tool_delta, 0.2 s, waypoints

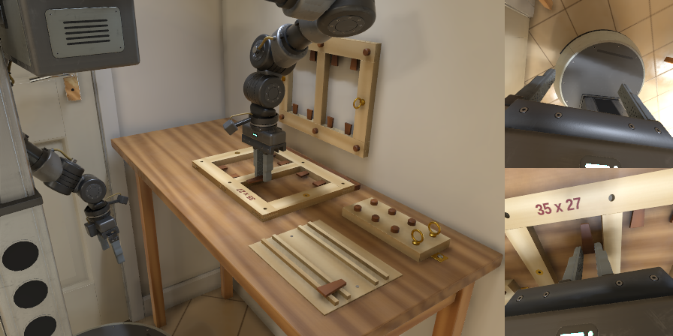R 26 431 934, 0 100 0, -61 0 80, 21. L -413 730 1036, 18 98 -4, 63 -15 -77, 110. Base. Camera 1270, 0 41 91, 100 0 0

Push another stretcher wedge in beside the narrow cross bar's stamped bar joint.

R500500507499501500496 B500500500
